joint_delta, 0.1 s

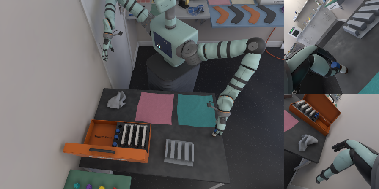R joints -34 136 54 123 113 -46 48, 430 -176 274, 0 0 -100, 86 50 0, 81, tips 13 -10 103, 18 89 104, 3 90 105. L joints 70 141 -122 125 18 -25 117, 185 608 77, 3 3 -100, -69 -73 -4, 15, tips 12 -24 104, 18 -52 105, 3 -51 105. Torso joints 244. Base. Camera 709 720 1010, -29 -52 -80, -82 57 -8

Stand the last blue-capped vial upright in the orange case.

R499500500500499501499500t500500500i500500500 L389529627525578532461486t502484495i499512496m501503499 B500500500
